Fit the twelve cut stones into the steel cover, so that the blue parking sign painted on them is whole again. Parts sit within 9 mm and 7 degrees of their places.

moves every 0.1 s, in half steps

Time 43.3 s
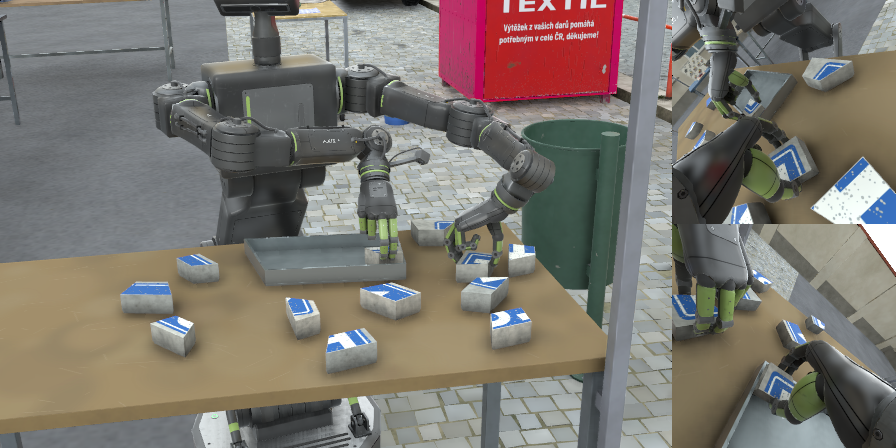C521 R520669636500600491506491401040t515519624i524574625m506574625r490543556l478541551e448614636 L564671628500600500592500461054t515489625i524420626m506420626r490460566l479461560e567618686

R498502501e501520502 Lt502471495i499510499m500510497l500500497
Li499512499m500512497r500500497
Lt502471494i499516498m500516497r500500497l501500497
Li499517497m500516496r500500497
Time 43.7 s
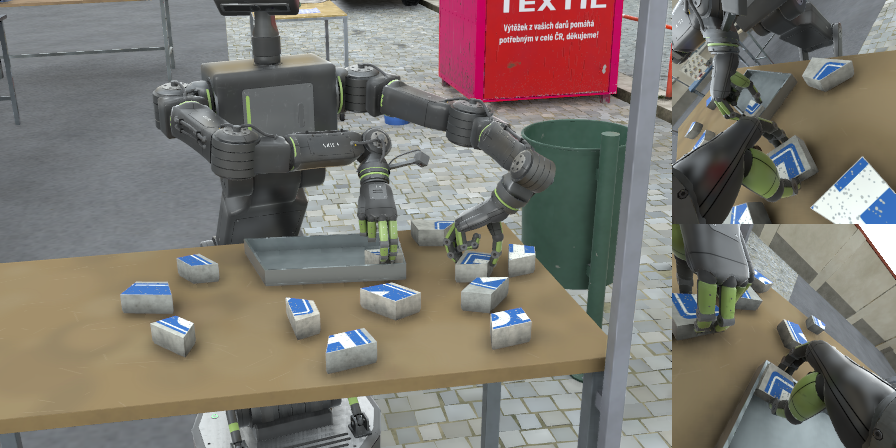C521 R520670636500600491506491401040t514519624i524574625m506574626r490543556l478541551e447617637 L564671628500600500592500461052t515486625i524419626m506419625r490460563l479461556e567618686

Lr500500497l501499498
Lt503470493r500500497l500500498
hold
Li498515498r500499497l500500498
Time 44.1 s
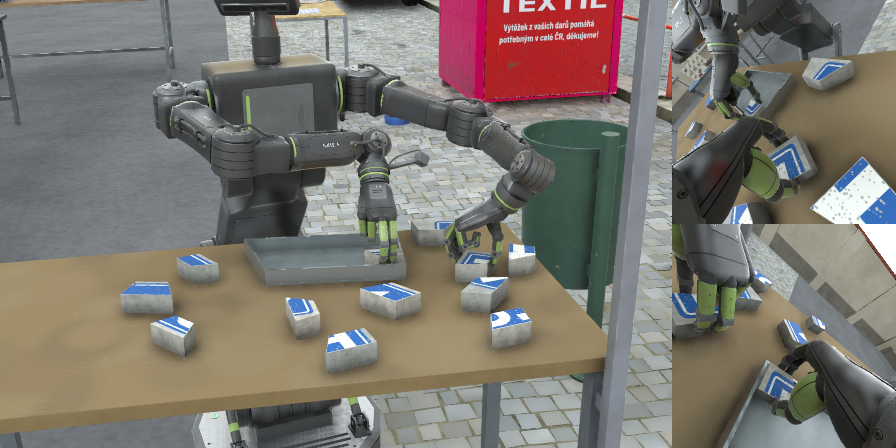C521 R520670636500600491506491401040t514519624i524574625m506574626r490543556l478541551e447617637 L564671628500600500592500461052t515487624i524420625m507420625r490460559l479461553e567618686

L497496503
hold
Lr499499499l500499499
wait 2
R498500501t502515497i499493499m500492498 Lr500499499l500499499
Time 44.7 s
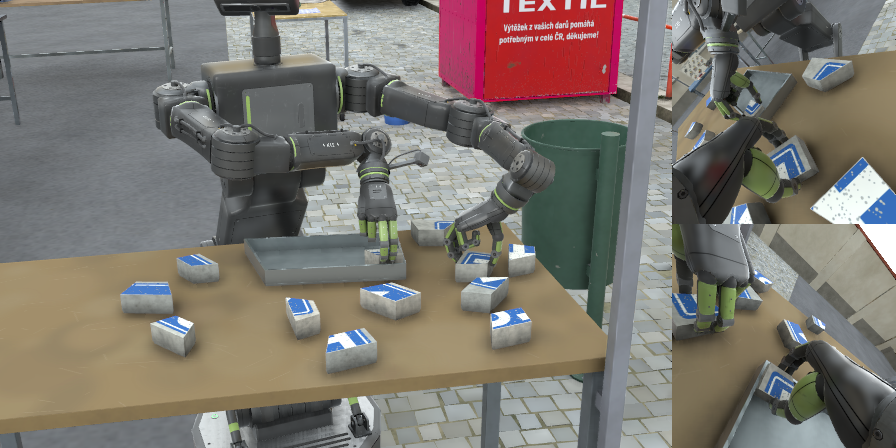C521 R520670636500600491506491401040t514519624i524574625m506574626r490543556l478541551e447617637 L564671628500600500592500461052t515487624i524420625m507420625r490459557l479459552e567618686

R497500499t499500500i500499500m500499500
R499500496t500498500i500502500m500502500
R498498494t500496500i500504500m500504500
Rt501493500i500508500m500508500r500499502l500499502
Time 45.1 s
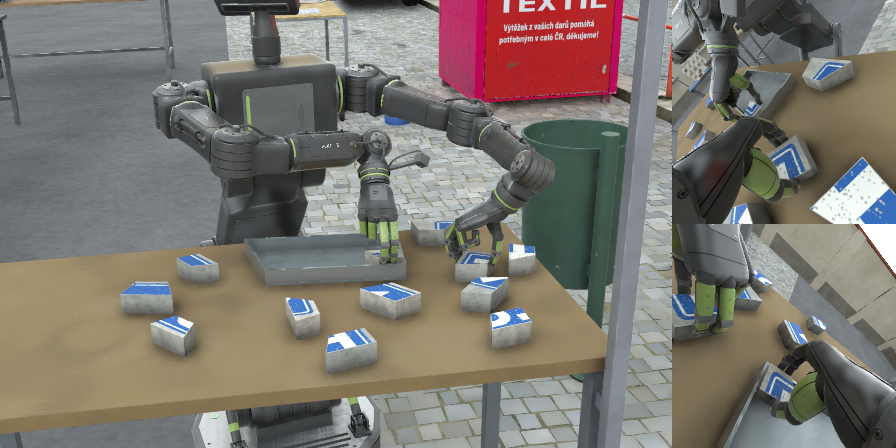C521 R521670635500600491506491401045t514516624i524577625m506577626r490543556l478541551e447617636 L564671628500600500592500461052t515487624i524420625m507420625r490458556l478458551e567618686

R497494499t501493500i500507500r500496504l501497503
R496486499t501496500i500503500m500504500r500499505l500498505
R495476497t500497500i500503500m500503500r500499503l500499503
R489458491500490500500t500499500r500501505l500500502 L495488504
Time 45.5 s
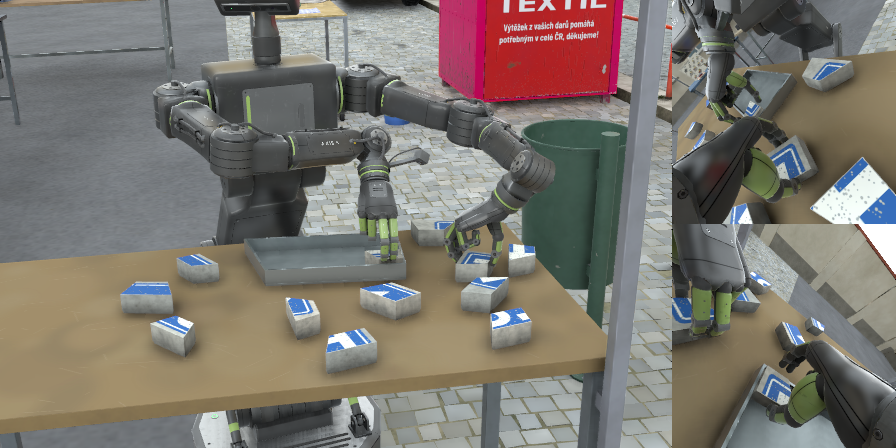C521 R520667634500600491506491401058t515510624i524583626m506583626r490541561l478539555e446615636 L564671628500600500592500461052t515487624i524420625m507420625r490458556l478458551e567618686

R480444479500478500500l501500502 L491476505500504500500
R466450461503462501500 L479454513500512500500e510474509
R452464446505448503500r500500502 L462436525500524500500e516470518
R444476434504440501500l500500502 L435428545500542500500e520476523
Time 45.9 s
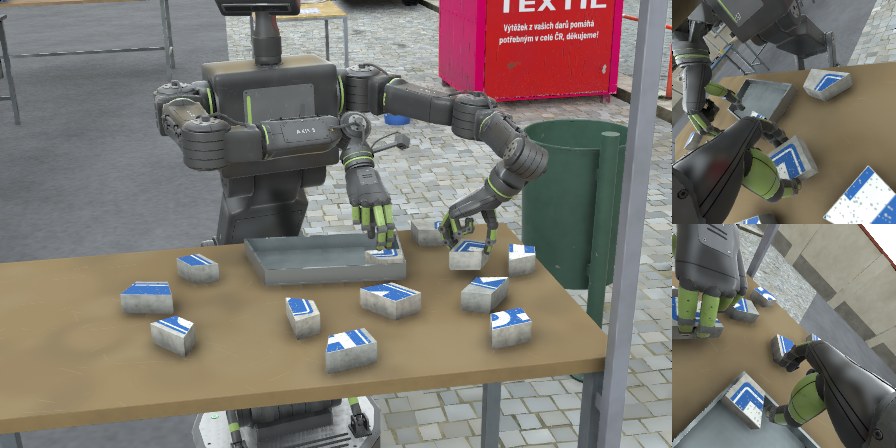C521 R515658626501600492532492406060t515509624i524584626m506584626r490541564l479539557e431609629 L560664631500600500588500453052t515487624i524420625m507420625r490458556l478458551e570614688

R444486432504436501500r500499501 L412436559500558500500e518464517
R443492431505432503500r500499501 L401458569500568500500
R443496431505432503500l500500501 L397482577503572501500
R447496431503434503500e442506498 L394494575501574504500e488442489
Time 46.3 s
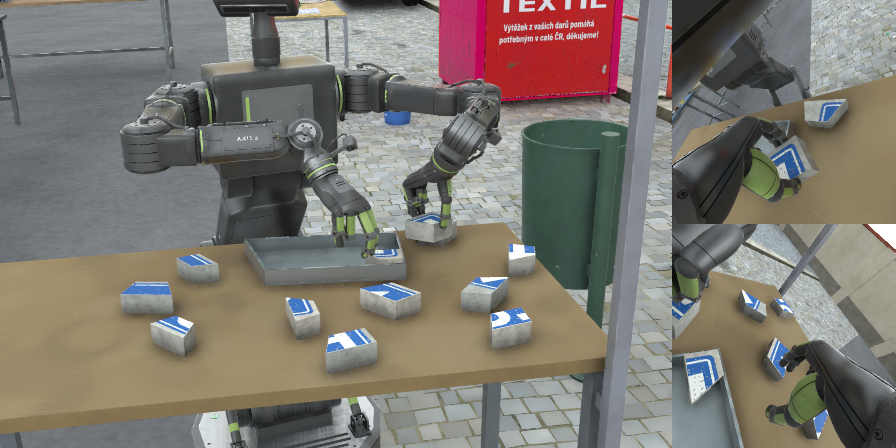C521 R503656610503600496573495432060t515509624i524584626m506584626r490540566l479539559e405609625 L540655645501600499556499417052t515487624i524420625m507420625r490458556l478458551e573610692

R448500433503436503500e438496504 L400502572503570503500e478432480
R448500433503438501500e455500504 L415502562503558501500e475464475
R449502435501440502500 L429506551501548502500e473494471
R454506437501438504500 L451504535501534502500e478488478
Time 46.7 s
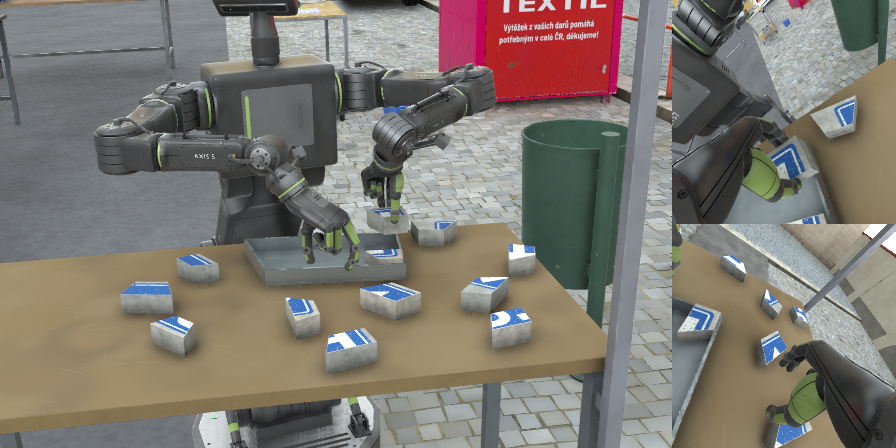C521 R492656596502600499596498471060t515509624i524584626m506584626r490540566l478539559e396610626 L522657658501600499514499401052t515487624i524420625m507420625r490458556l478458551e569601688

R451510436501438504500 L472502522501520502500e482482485
R455512441501440502500 L489498510501510502500e489486491
R462512449499448503500
R473508465499460503500
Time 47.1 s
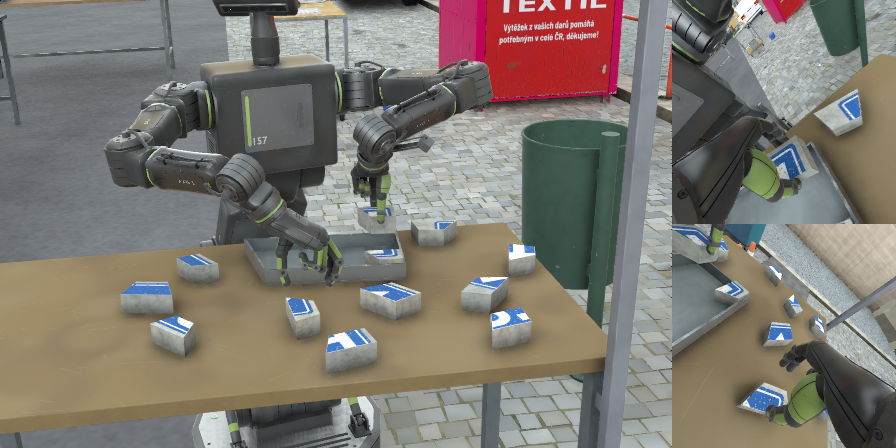C521 R483659582501600500599499513060t515509624i524584626m506584626r490540566l478539559e402615626 L518657660500600500504500400052t515487624i524420625m507420625r490458556l478458551e567598686

R484504482499476503500
R492500494498490501500 L499496503
R496498499
hold
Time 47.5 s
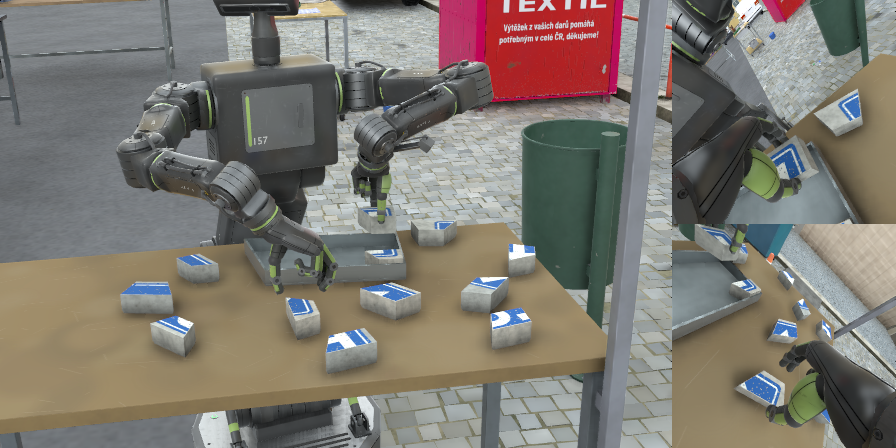C521 R481660580500600500597500524060t515509624i524584626m506584626r490540566l478539559e407615626 L518657660500600500505500400052t516487624i524420625m507420625r490458556l478458551e567598686

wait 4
L501496502
hold
hold
hold
R499504503 L499498503
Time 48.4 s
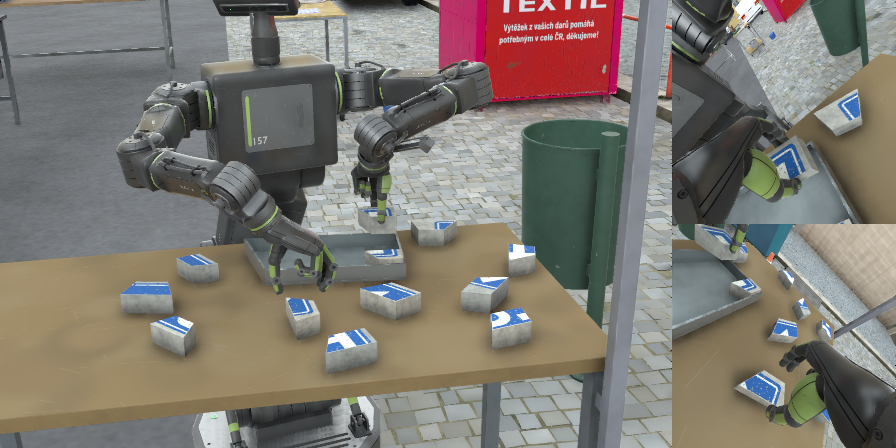C521 R480660579500600500597500524060t515509624i524584626m506584626r490540566l478539559e407615626 L518658660500600500505500400052t516487624i524420625m507420625r490458556l478458551e567598686

R499514504500498500500 L498502501499500498500
R500528506 L497508499
R501538504 L499516498
R501540502 L500522500504500499500
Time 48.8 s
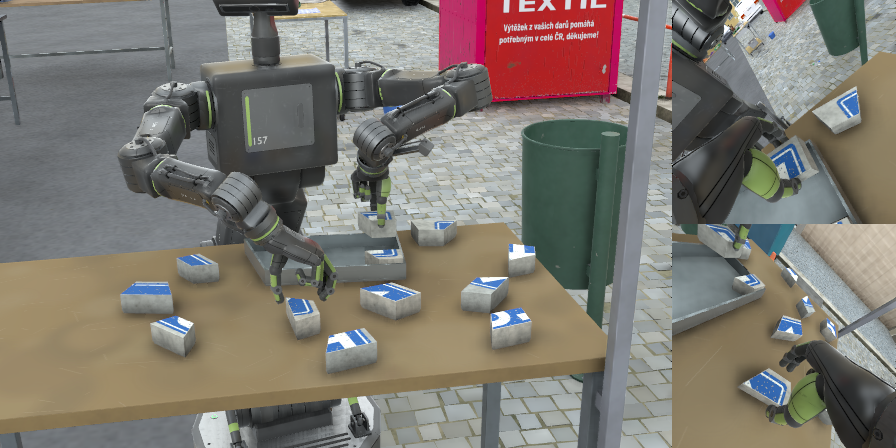C521 R481666580500600500597500524060t515509624i524584626m506584626r490540566l478539559e407618626 L518660660500600500505500400052t515487624i524420625m507420625r490458556l478458551e566599685

R499534503t500506500i500495500m500494500 L501526502506500500500
R499520503t500512500i500488500m500488500 L501526502509500501500
R499508504t500512500m500487500 L501526502509500501500
R499500504t500511500i500489500m500496500 L501520502508500499500
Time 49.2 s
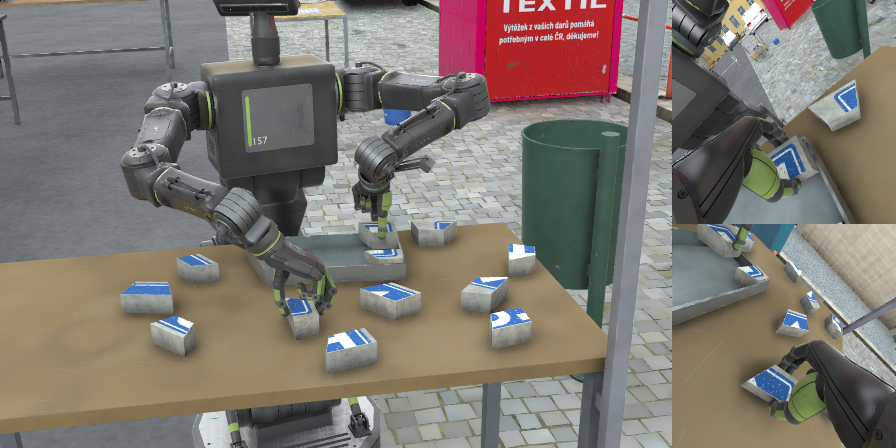C521 R481671580500600500597500524043t515517625i524575626m506575626r490540566l478539559e407621626 L518667660500600506505506400052t516487624i524420625m507420625r490458556l478458551e565604683

Rt501505499i500499499m500498498 L501514502506500500500
Rt502516497i499495499m500494497r500500497l501501498 L500506500
Rt503526493i498490497m500488495 L500502500e494500494
Ri499488497m499487496l501500497 Le497498497
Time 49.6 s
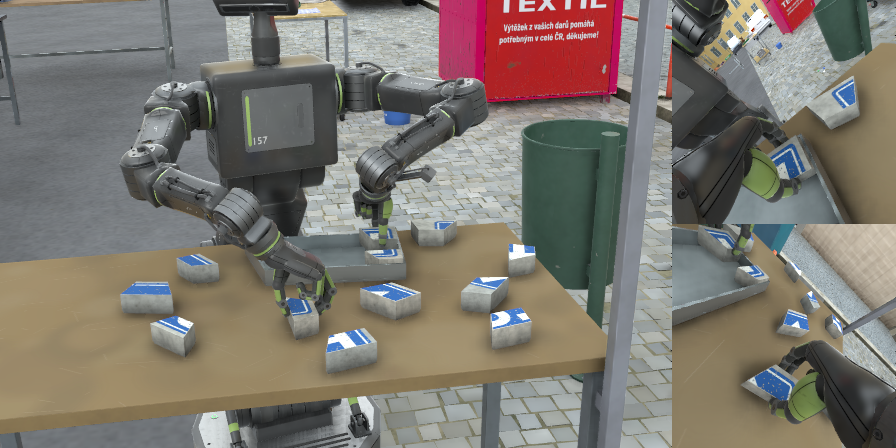C521 R481671580500600500597500524041t515519624i523575625m506575625r490540564l479540558e407621626 L518670659500600509505509401052t516487624i524420625m507420625r490458556l478458551e564606682

Rt502527493i499484497m499484496r500500497l500500498 L499496503
Rl500500498
Rr500500497l500500498
Rt502528492r500500497l501501498
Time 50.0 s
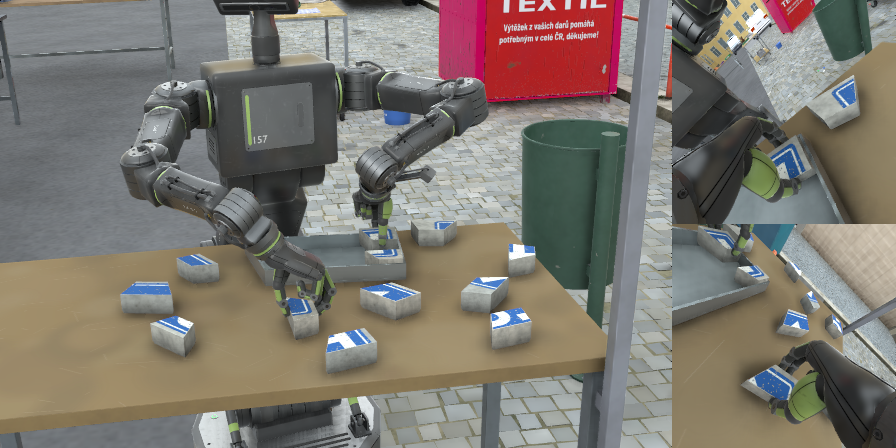C521 R481671580500600500597500524040t515519624i524574625m506574625r490540561l479540555e407621626 L518670660500600509505509400052t516487624i524420625m507420625r490458556l478458551e564606682

hold
R499494503r500501497l500501498 L501498502t501485498i500508499m499508499
R499486503 L499500504t501500500i500501500m500501500
R499466509500506500500 L500498506t500502500i500498500m500498500
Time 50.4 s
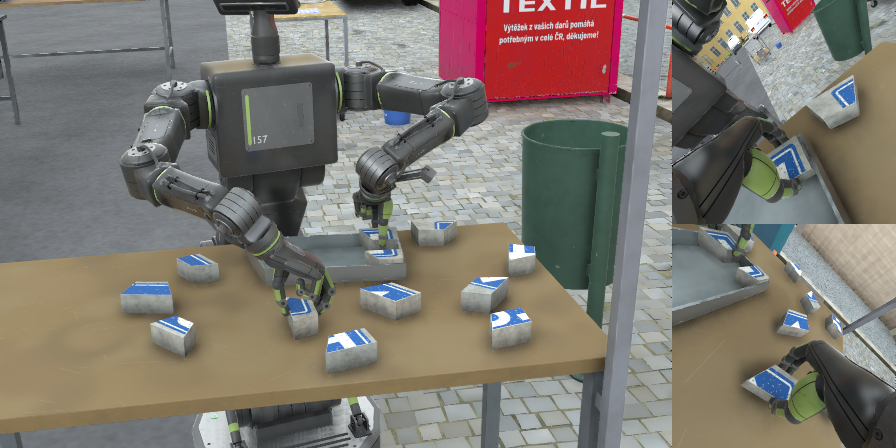C521 R481671580500600500597500524040t515519624i524574625m506574625r491541558l479541553e407621626 L518670660500600509505509400054t516488624i524419625m506419626r490458556l478458551e564606682

R497442518500516500500r499501499l500501498 L499498509t500504500i500496500m500496500
R492432534500530500500 L499496509t500508500i500491500m500491500r500501502l500501501
R487434551498546501500e414464508 L498496507t500508500i500493500m500493500r500503503l501503503
R485450562498558501500t501528492r500501499e410458513 L499490504t499504500i500497500m500497500r500501506l501502505
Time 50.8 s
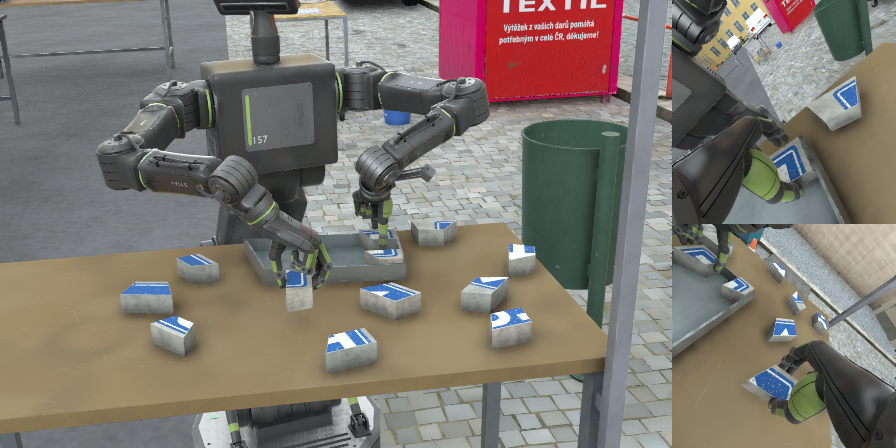C521 R479659586499600499600501503040t515519624i524575625m506574625r490542557l478542551e394615627 L518670661500600509505509400069t516495624i524411626m507411626r490459558l478460552e565606683

R486472570499564498500e422462518 L499484503t499500500r500501504e497490499
R487490574501566497500e439470518 L506470504t499500500i500499500m500499500r500500503l500500502e501480502
R489494573501564497500e458474514 L515452508500502500500r500500502l500500502e508470510
R488496571502564499500e476480510 L531448517498504501500t500501500r500500502e516450524
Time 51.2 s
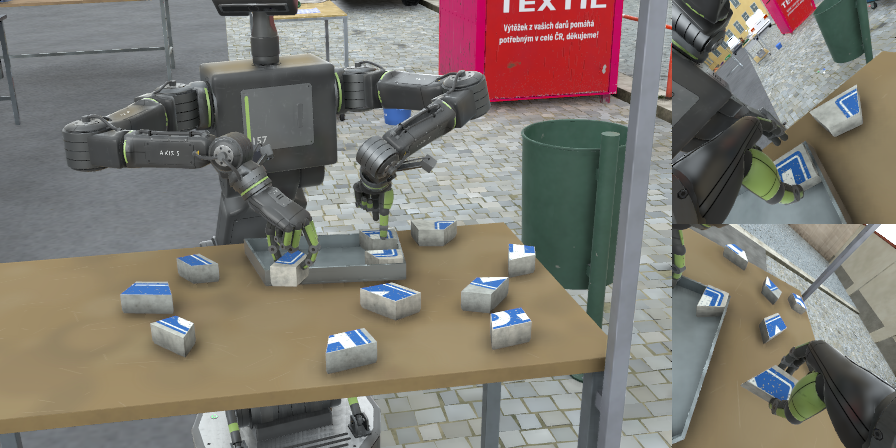C521 R476656600500600499590500457040t515519624i524574625m506574625r490542556l478542551e380608630 L519663661500600509504509400071t515496624i524411626m507411626r490460562l478461556e566602684

R486494572502566499500e491484503 L554458528496508499500r500500502e531452542
R486496572502568499500e508488497 L576474538494510500500r500500502l500500502e545472559
R488494571500568500500e525490492 L591490545492512501500r500500502e552476573
R487496570500568500500e544492485 L591504545492512501500r500500502e546484573
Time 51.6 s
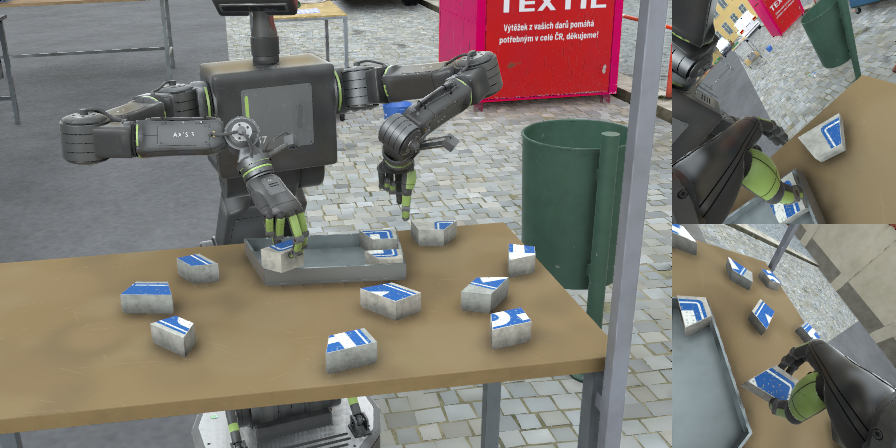C521 R472656616500600500560500420040t514519624i524574625m506574625r490542556l478542551e380605630 L534658668500600504497504400072t515497624i524410626m507410625r490460565l478461558e575594697

R487498568498568501500e558494483 L578512539494510502500l501500501e539498565
R486504564498564501500e568498482 L556512528496508501500
R487506555500554500500e567498486 L533508516
R488506540501540502500e551500489 L513502508499502498500
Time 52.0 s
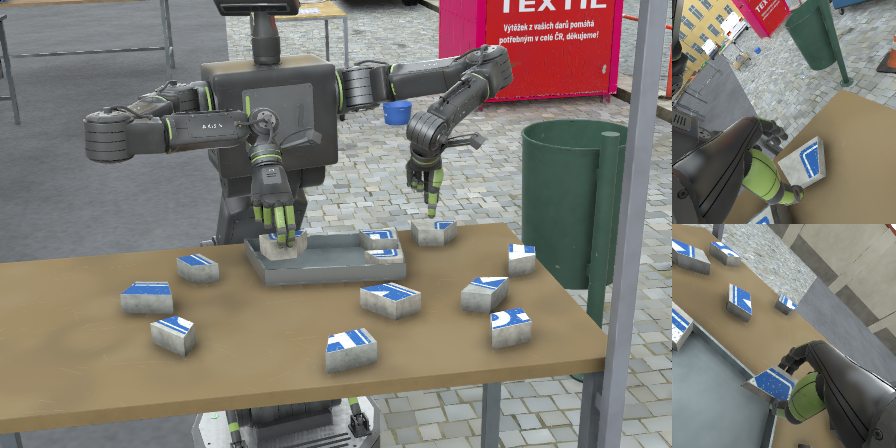C521 R470657629501600499518499402040t514519624i524574625m506574625r490542556l478542551e392604627 L547660674499600500491500400072t515497624i524410626m507410625r490460566l479461559e581594708

R493504523503524501500e534494495
R496500512503512501500e518492498 L498498501
Re506490500
R499498503
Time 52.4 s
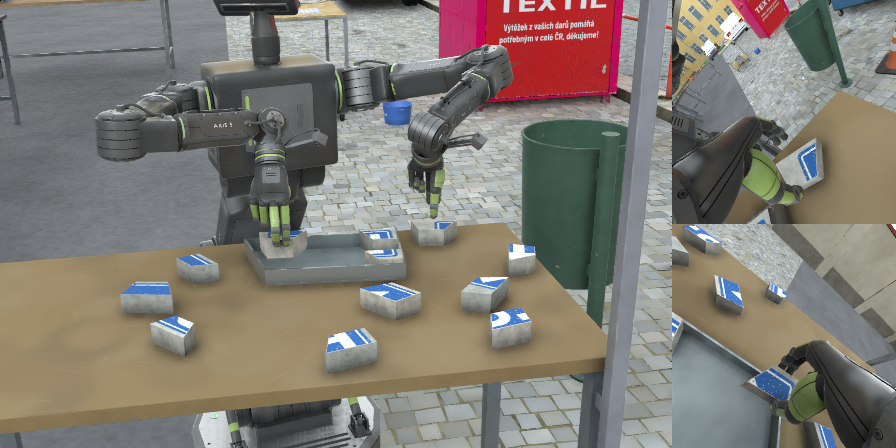C521 R469657632500600500506500400040t514519624i524574625m506574625r490542556l478542551e397603626 L548660675500600500491500400072t515497624i524410626m507410625r490460566l479461559e581594708

hold
hold
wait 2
L496498501
hold
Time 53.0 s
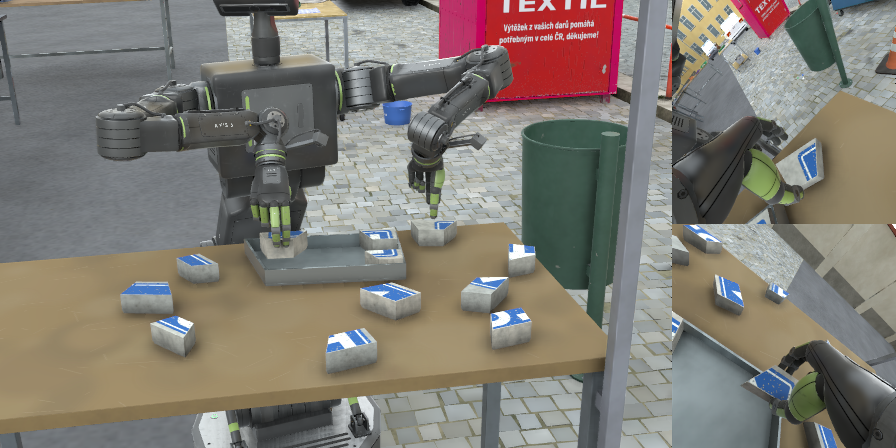C521 R469658632500600500506500400040t514519624i524574625m506574625r490542556l478542551e397603626 L548660675500600500491500400072t515497624i524410626m507410625r490460566l479461559e581594708

hold
hold
R497498503 L498504501
R497502505499502498500 L498512501
R499510504 L498526501
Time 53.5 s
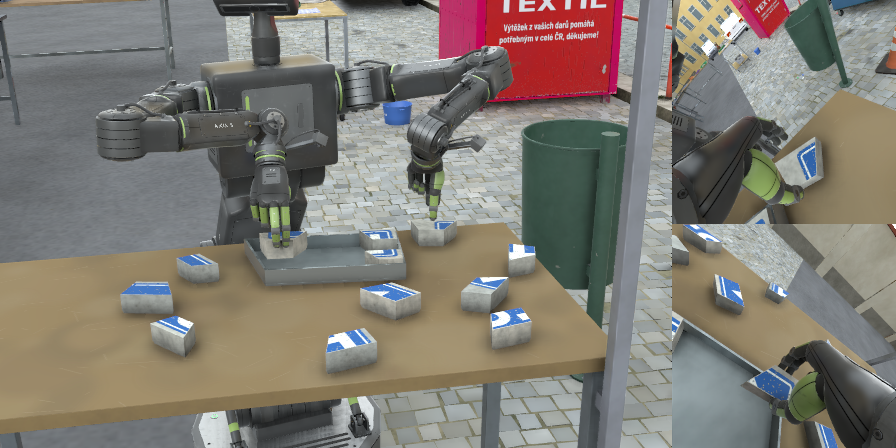C521 R469658632500600500506500400040t514519624i524574625m506574625r490542556l478542551e397603626 L548662674500600500491500400072t515497624i524410626m507410625r490460566l479461559e581595708

R499516504498502501500t503528492r500501500 L497536499
R497522503496500499500 L498538501
R497526503491500499500 L496532501t500494500i499505500m500506500
R497528505489500499500 L497520503t500488500i499511500m500512500
